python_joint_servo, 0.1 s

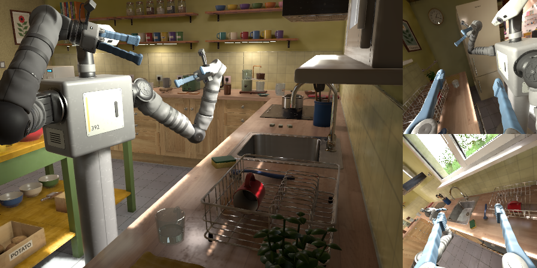R joints 90 39 -21 138 -123 103 40, 352 -60 494, 57 77 -29, 66 -63 -40, 124. L joints 24 42 45 122 -80 121 -79, 278 310 379, 10 -99 -7, -91 -6 -41, 124. Camera 1104 -815 492, -55 80 -25, 83 56 -1
right.servo_j([1.579, 0.685, -0.371, 2.405, -2.146, 1.790, 0.697])
right.gripper.move(0.124)
left.servo_j([0.424, 0.727, 0.787, 2.137, -1.394, 2.112, -1.374])
left.gripper.move(0.124)

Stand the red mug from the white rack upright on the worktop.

right.servo_j([1.569, 0.686, -0.386, 2.405, -2.162, 1.794, 0.718])
